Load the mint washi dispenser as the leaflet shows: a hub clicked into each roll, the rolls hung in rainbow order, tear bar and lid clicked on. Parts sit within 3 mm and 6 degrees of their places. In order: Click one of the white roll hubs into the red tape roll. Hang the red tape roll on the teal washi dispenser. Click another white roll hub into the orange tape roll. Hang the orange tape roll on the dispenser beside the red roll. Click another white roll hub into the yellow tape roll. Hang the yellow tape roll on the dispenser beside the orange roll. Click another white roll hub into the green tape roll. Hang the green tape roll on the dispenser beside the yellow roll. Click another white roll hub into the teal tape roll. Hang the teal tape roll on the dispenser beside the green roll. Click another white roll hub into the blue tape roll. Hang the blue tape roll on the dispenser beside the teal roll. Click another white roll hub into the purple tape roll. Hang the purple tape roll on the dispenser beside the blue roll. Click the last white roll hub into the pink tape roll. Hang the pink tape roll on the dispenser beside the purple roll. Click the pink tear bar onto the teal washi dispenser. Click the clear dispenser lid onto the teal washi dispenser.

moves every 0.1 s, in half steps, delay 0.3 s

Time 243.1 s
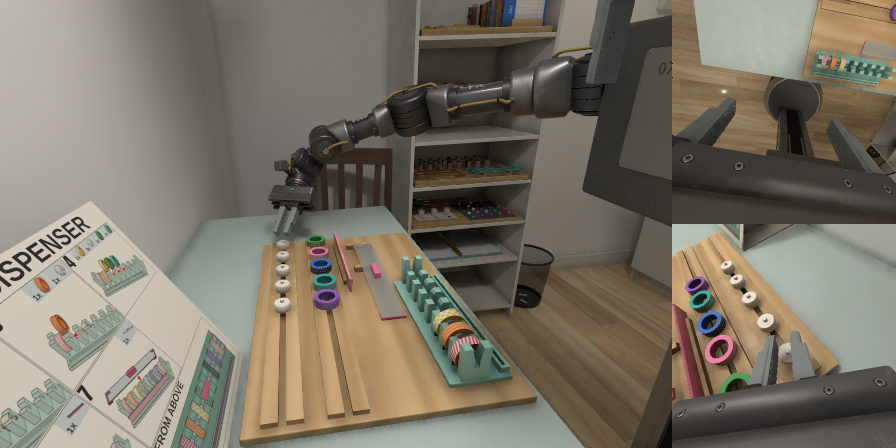C522 R463584443476557422404500529016e545519479 L555503314500600500494500600110e595425261

hold
hold
hold
hold
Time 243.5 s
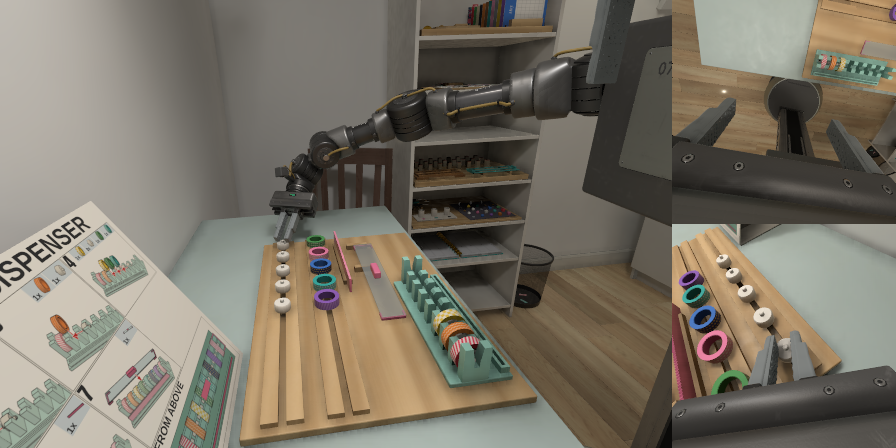C522 R463587443475557422405500530016e544522478 L555503314500600500494500600110e595425261

hold
R500500500
R501492502
R506480504500498500500
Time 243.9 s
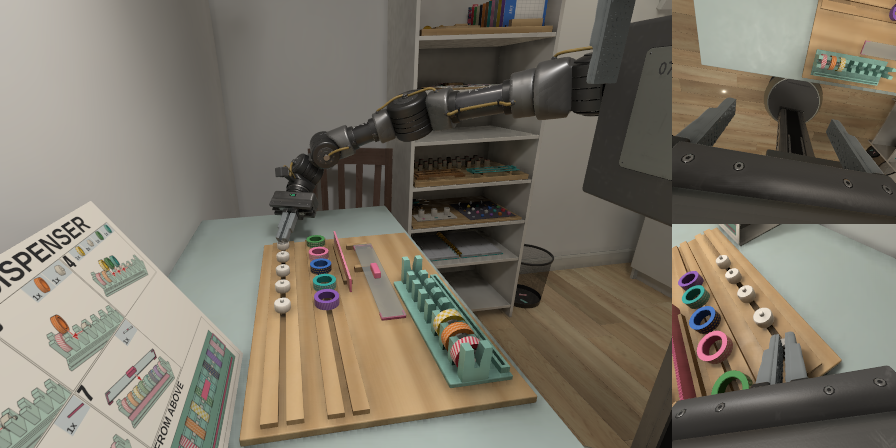C522 R463587443475557422405500530005e545522478 L556503314500600500494500600110e595425261

R520464513500492500500
R538458521500484500500
R554468531500472500500
R563484536500464500500
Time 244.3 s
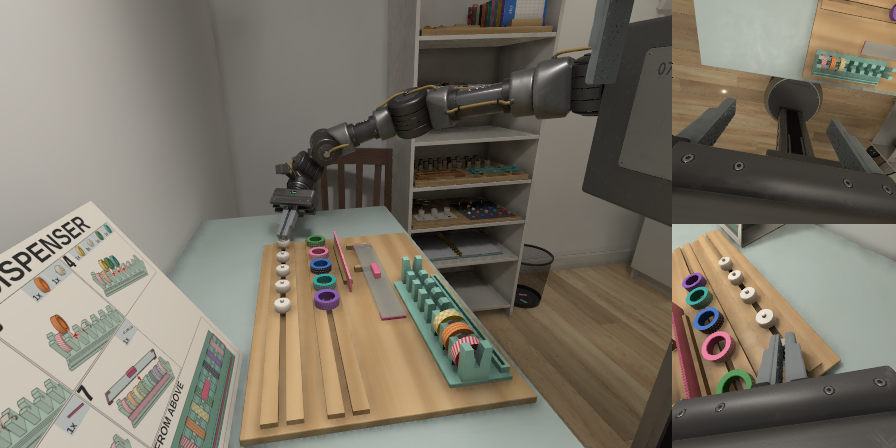C522 R464584444476557422404500529005e545520480 L555503314500600500494500600110e595425261

R559496533499458498500
R550502529499458498500
R534504519500466500500
R523504511500478500500
